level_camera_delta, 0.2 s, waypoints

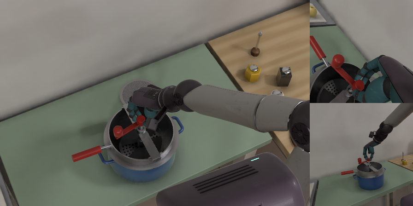R -23 1174 733, -9 100 -1, -77 -7 63, 16, tips 15 30 124, 24 61 125, 6 61 125, -10 43 56, -22 42 51. Camera 1364, 1 83 56, 100 -1 0

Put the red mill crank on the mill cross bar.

R499503498500500500484t502514496i498492497m500495498r500500500l500500500
